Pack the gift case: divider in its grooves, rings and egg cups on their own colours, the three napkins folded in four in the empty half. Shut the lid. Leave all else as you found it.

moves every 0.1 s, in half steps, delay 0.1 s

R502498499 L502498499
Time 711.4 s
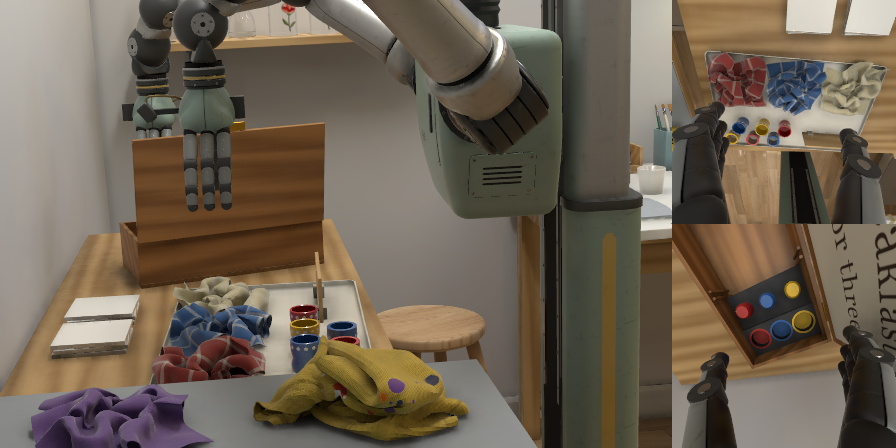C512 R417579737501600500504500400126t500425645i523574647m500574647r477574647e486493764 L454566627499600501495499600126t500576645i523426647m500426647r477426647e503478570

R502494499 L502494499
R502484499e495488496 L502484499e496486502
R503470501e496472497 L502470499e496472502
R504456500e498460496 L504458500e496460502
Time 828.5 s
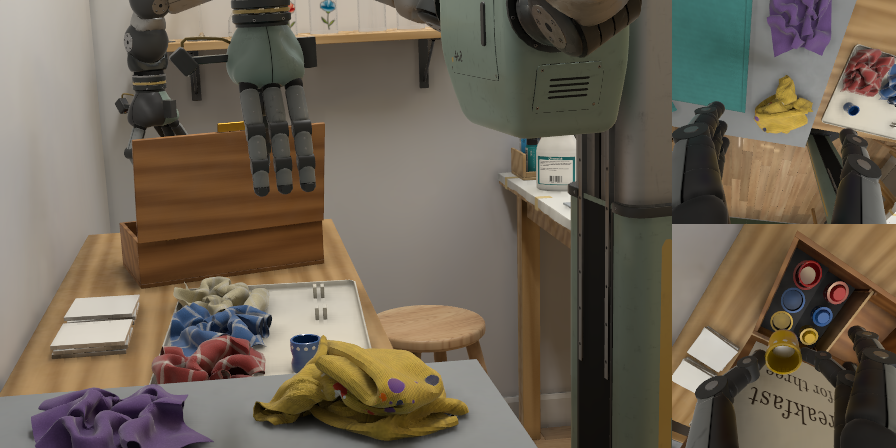C512 R417579727500600500561500579035t500472645i523578645m500525646r477578645e484483750 L481542527500600500478500598126t500576645i523426647m500426647r477426647e555457517

R502568499
R502558499e490542498
R502548499e488542495
R503534501
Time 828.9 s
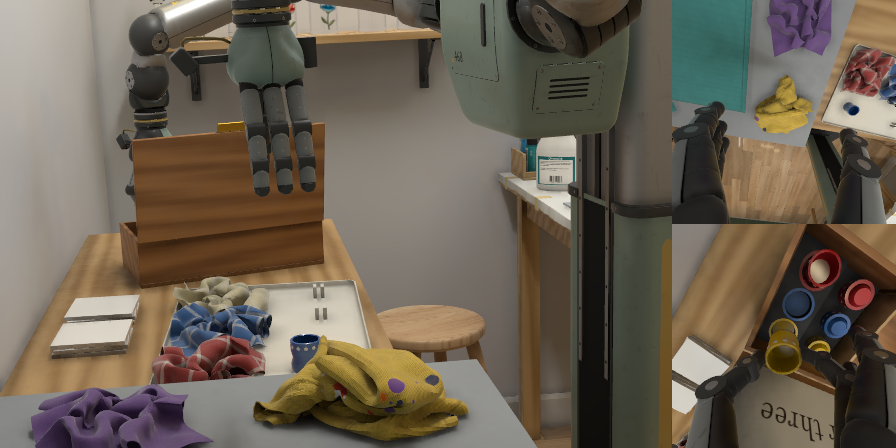C512 R417594726500600500561500579035t500472645i523578645m500525646r477578645e482493750 L482542527500600500478500598126t500576645i523426647m500426647r477426647e555457517

R503520501
R503508501
hold
hold
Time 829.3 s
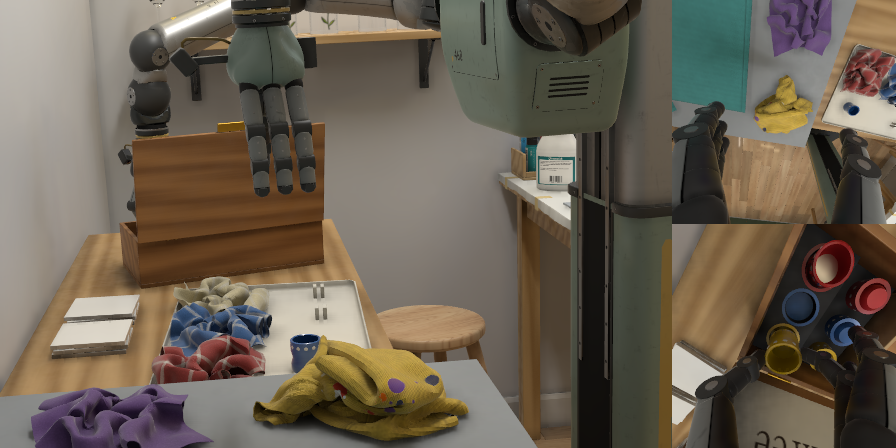C512 R417600726500600500561500579035t500472645i523578645m500525646r477578645e481496749 L482542527500600500478500598126t500576645i523426647m500426647r477426647e555457516

hold
hold
R504498498
hold
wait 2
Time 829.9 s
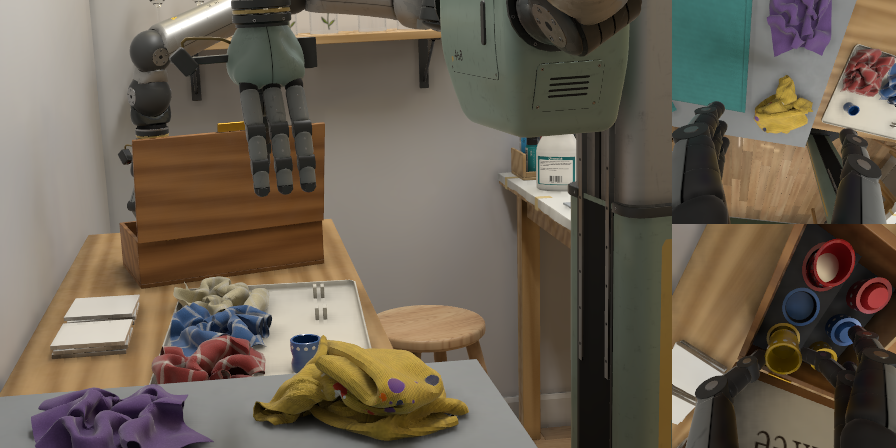C512 R417600726500600500561500579035t500472645i523578645m500525646r477578645e481496749 L482542527500600500478500598126t500576645i523426647m500426647r477426647e555457516

R502498499
R504500498
R504504498
R502506499
R502508499
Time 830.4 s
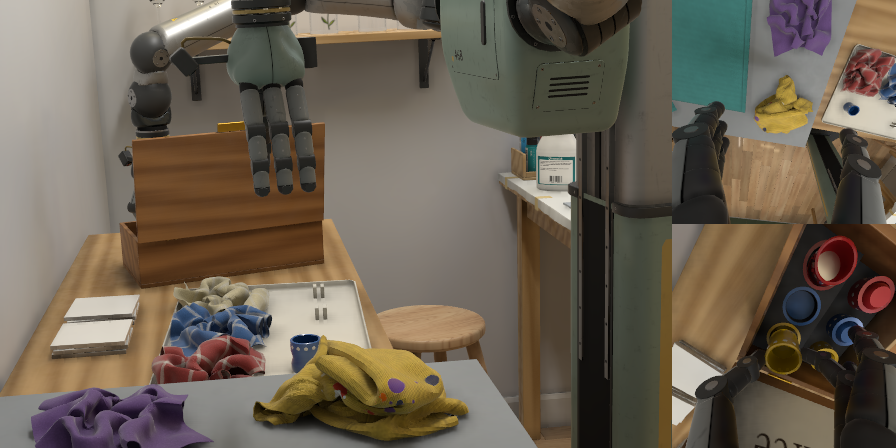C512 R417601726500600500561500579035t500472645i523578645m500525646r477578645e481496749 L482542527500600500478500598126t500576645i523426647m500426647r477426647e555457516

R502510499
R502510499e496518497
R502510499e497520499
R504510503
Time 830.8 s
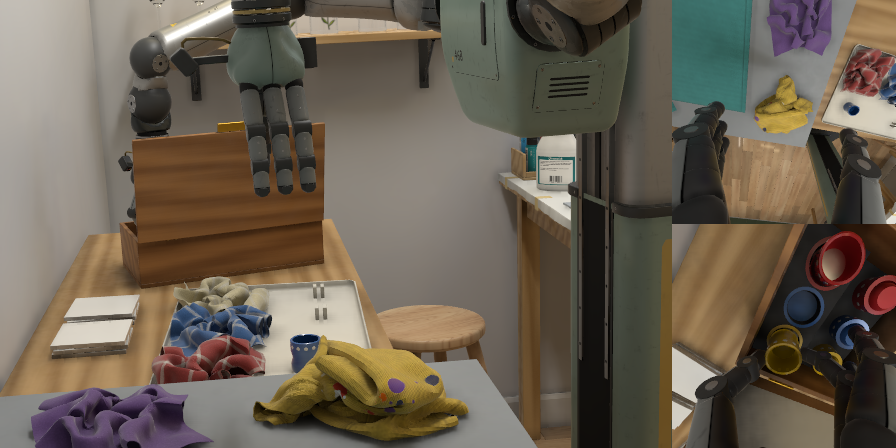C512 R417603726500600500561500579035t500472645i523578645m500525646r477578645e480499749 L482542527500600500478500598126t500576645i523426647m500426647r477426647e555457516

R503508501
Rt500511497m500486496
R502502499
hold
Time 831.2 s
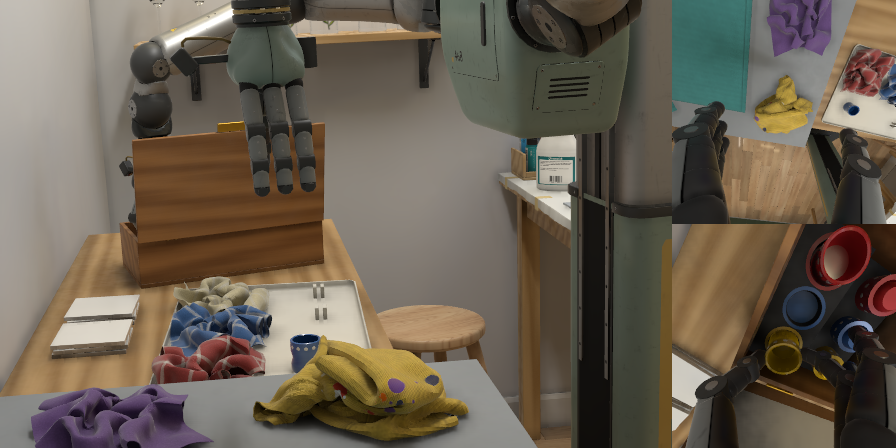C512 R417605726500600500561500579035t500472645i523578645m500525646r477578645e480500749 L482542527500600500478500598126t500576645i523426647m500426647r477426647e555457516

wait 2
Rt500505499m500492498
Rt500499500m500499500
Rm500501500
Rt500499500
Rt500499500m500501500
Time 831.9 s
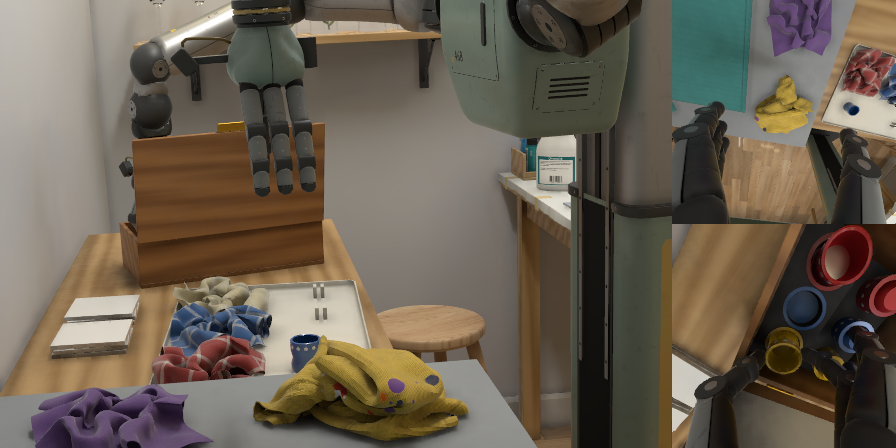C512 R417605726500600500561500579038t500471645i523578645m500526647r477578645e480501749 L482542527500600500478500598126t500576645i523426647m500426647r477426647e555457516

Rt500499500i500502499m500501500r500502499
Rt500496500m500503500
hold
Rt500498500i500505498r500505498
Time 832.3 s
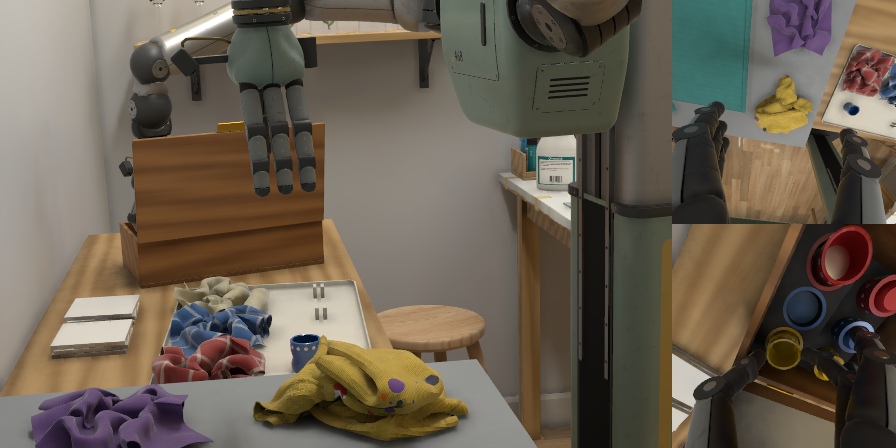C512 R417605726500600500561500579042t500469645i523579644m500528647r477579644e480500749 L482542527500600500478500598126t500576645i523426647m500426647r477426647e555457516

Ri500513493r500514493
Ri500516490r500516490
Ri500515490r500515490
Ri500511492r500511492
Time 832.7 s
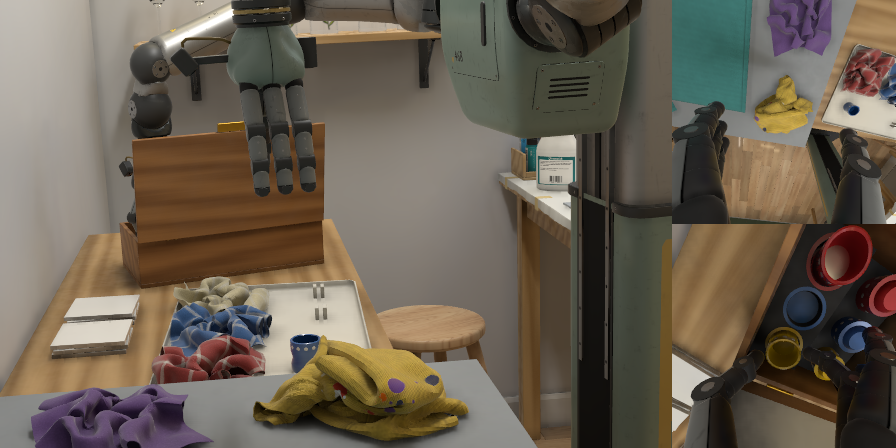C512 R417605726500600500561500579045t500467645i523592637m500530647r477592637e480500749 L482542527500600500478500598126t500576645i523426647m500426647r477426647e555457516

Ri500507494r500508494
Ri500504496
Ri500503498
hold
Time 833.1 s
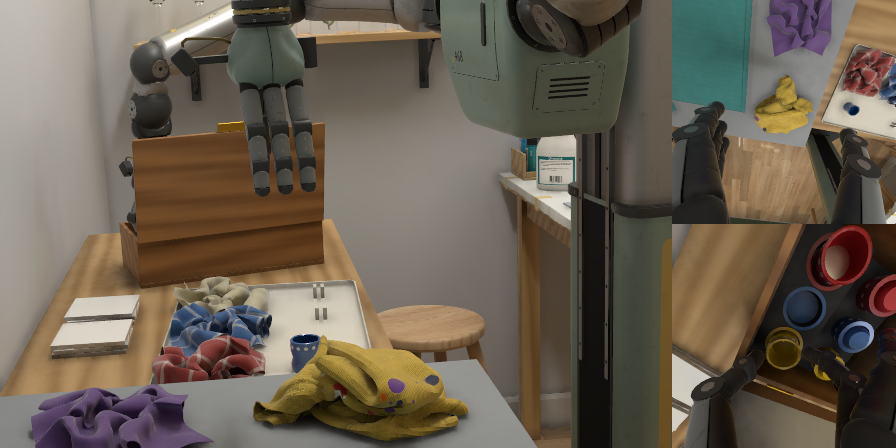C512 R417605726500600500561500579045t500467645i523601630m500530647r477602630e480500749 L482542527500600500478500598126t500576645i523426647m500426647r477426647e555457516

R503496501
R503490501
R503478501
R503466501
R501450502
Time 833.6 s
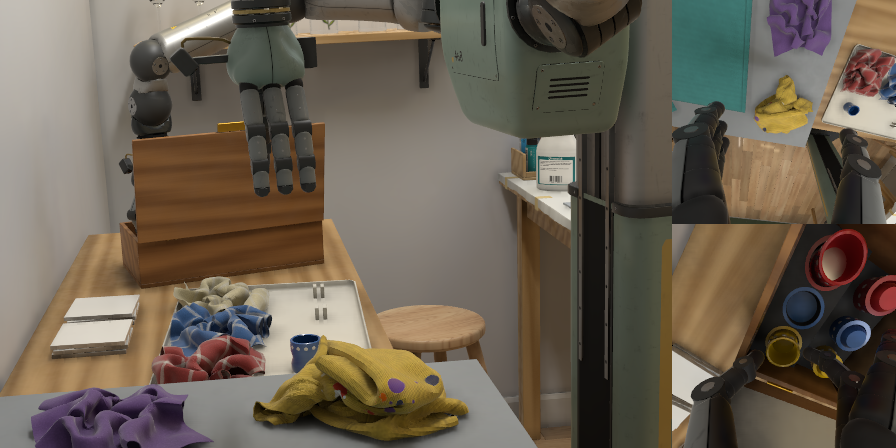C512 R417603726500600500561500579045t500467645i523603629m500530647r477602630e481500750 L482542527500600500478500598126t500576645i523426647m500426647r477426647e555457516

R501432506
R501418511
R500410513
R506406515
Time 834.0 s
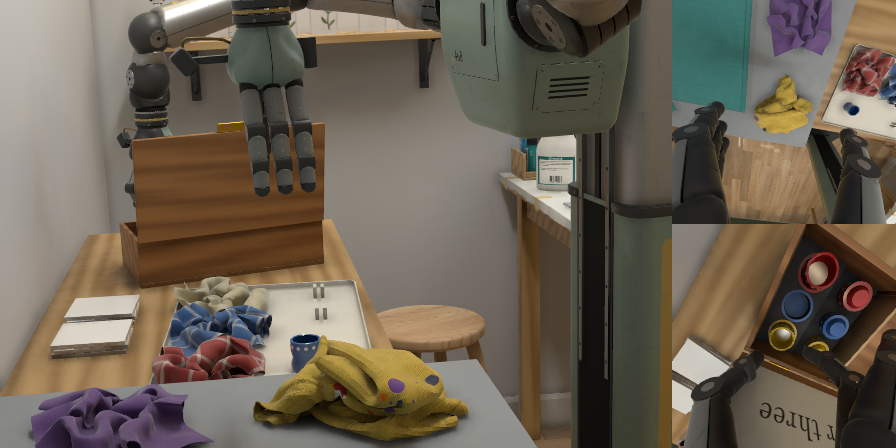C512 R417590727499600500561500579045t500467645i523602629m500530647r477602630e483494752 L482542527500600500478500598126t500576645i523426647m500426647r477426647e555457516

R512404514r500500499e513444500
R520404512e519440501
R528404510r500501499e522442504
R536406508r500504496e528444505
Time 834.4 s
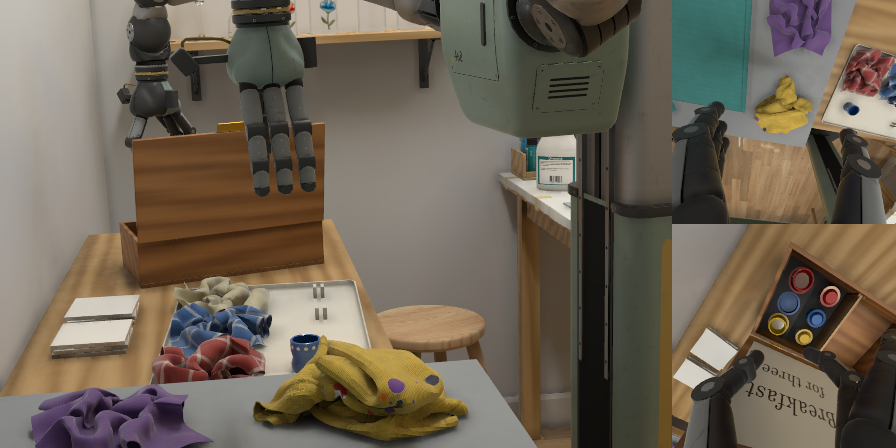C512 R418570730499600500561500579045t500467645i523602629m500530647r477600631e487483754 L482542527500600500478500598126t500576645i523426647m500426647r477426647e555457517

R536410503r500504496e528442501
R538424491e525444496
R537438471r500504497e520450491
R539460450e512464489
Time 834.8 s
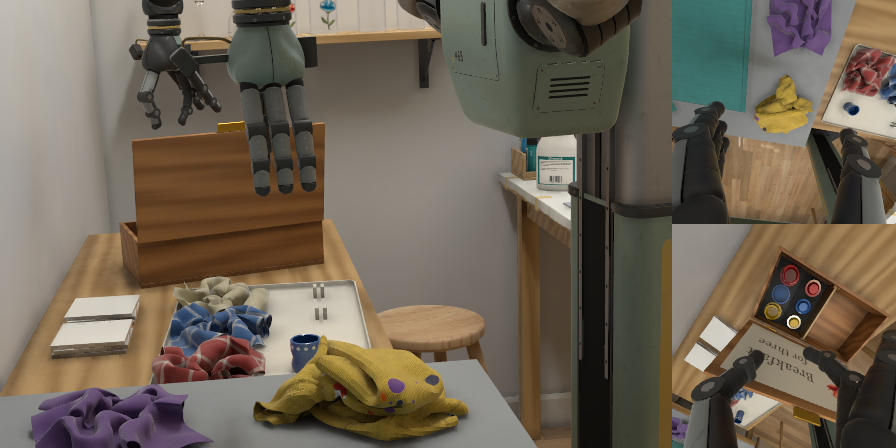C512 R426551730499600500561501579045t500467645i523602629m500530647r477600632e495471756 L482542527500600500478500598126t500576645i523426647m500426647r477426647e555457517

R539478429r500503497e505472484
R540490417r500501499e497480481
R540496410e490486478
R541502408e485490476
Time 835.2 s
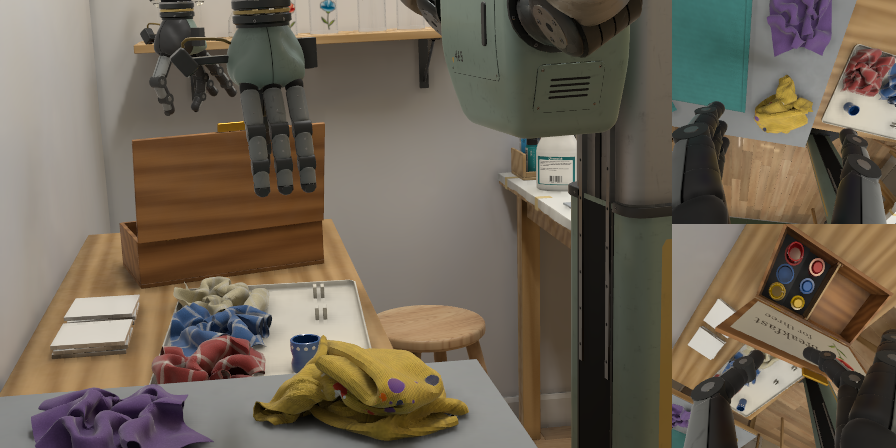C512 R434545717499600501561500579045t500467645i523602629m500530647r477603629e497464754 L482542527500600500478500598126t500576645i523426647m500426647r477426647e555457517

R542506409e481492474
R543510411497498499500e479492470
R544514413
R544516413497498499500
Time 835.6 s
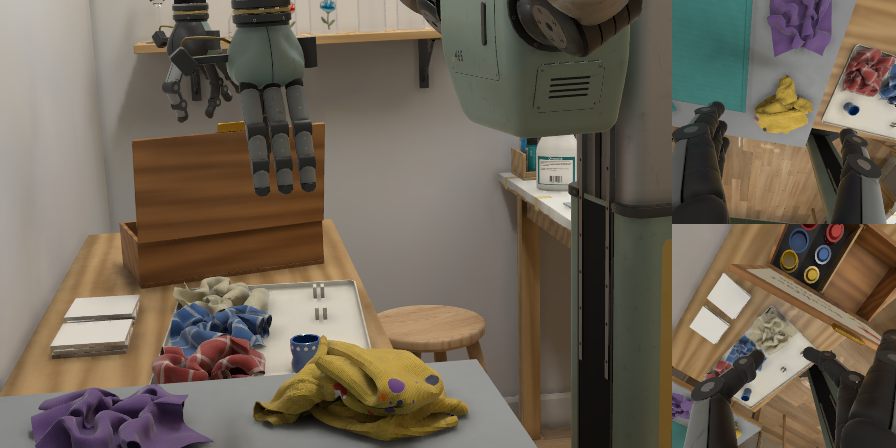C512 R443547697500600501561500580045t500467645i523602629m500530647r477603629e494462749 L482542527500600500478500598126t500576645i523426647m500426647r477426647e555457517

R544518413
R544518413500496500500
R546518412e472492444
R546518412e473492442
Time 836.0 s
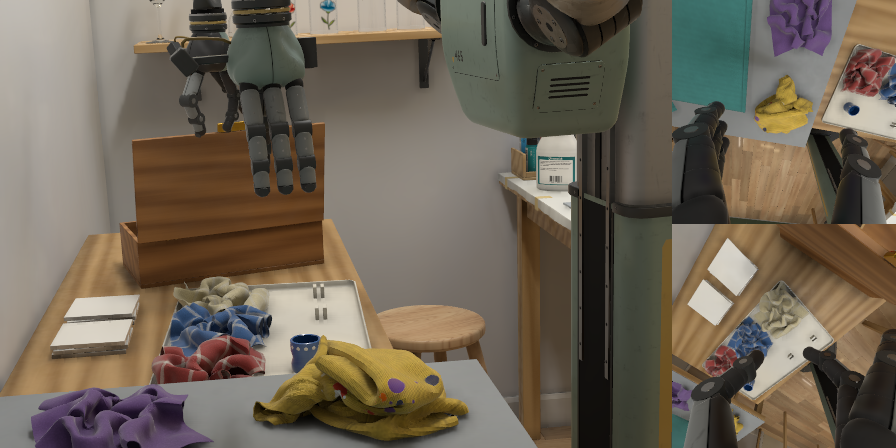C512 R452551678500600501559500581045t500467645i523602629m500530647r477603629e488461740 L482542527500600500478500598126t500576645i523426647m500426647r477426647e555457517

R544520413497498499500e471498438
R541524415e469502435
R541528415497496499500e469506426
R539532416
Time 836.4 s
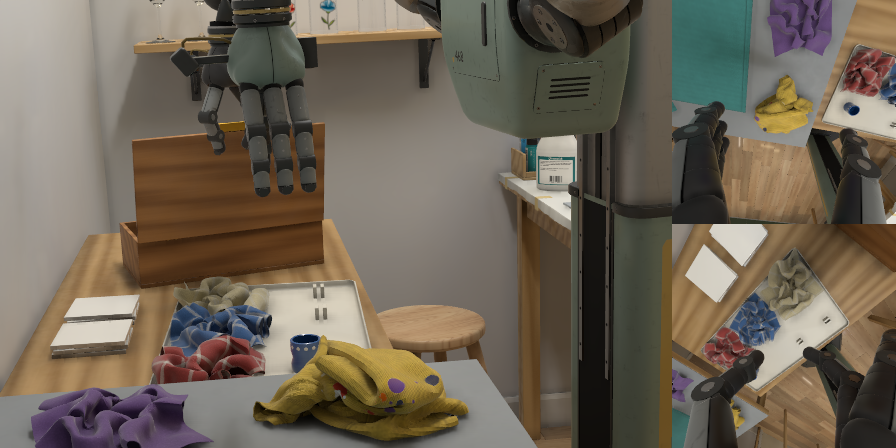C512 R461555658500600501558500581045t500467645i523602629m500530647r477603629e482460726 L482542527500600500478500598126t500576645i523426647m500426647r477426647e555457517

R535534418500498500500
R534536416
R534536416498498501500
R534534416
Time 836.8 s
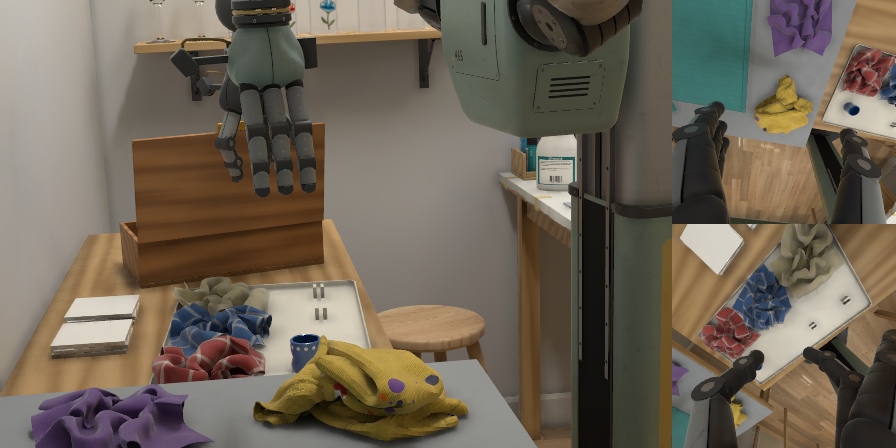C512 R469563640500600501557499582045t500467645i523602629m500530647r477603629e477463708 L482542526500600500478500598126t500576645i523426647m500426647r477426647e555457516

R536534415498496501500e492522409
R535536418e499520410
R535536418
R534536420497498499500e500540416
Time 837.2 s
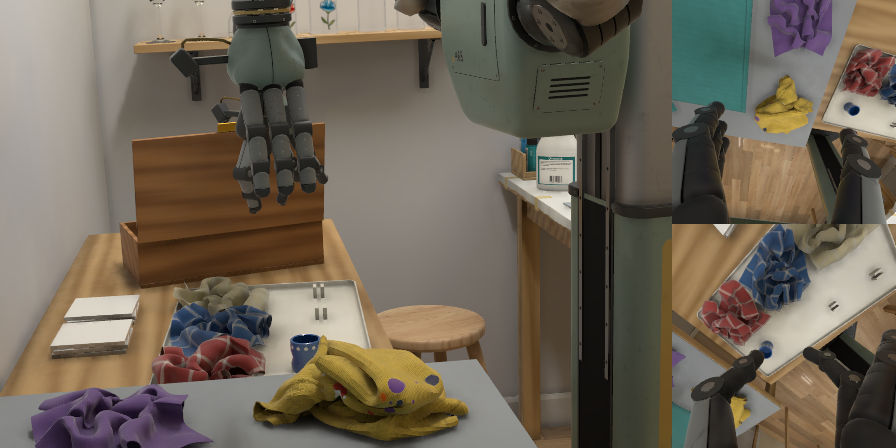C512 R476571621500600501555500583045t500467645i523602629m500530647r477603629e475467688 L482542526500600500478500598126t500576645i523426647m500426647r477426647e555457517

R533540426e501546422
R529546435498498501500
R523554449
R520562465
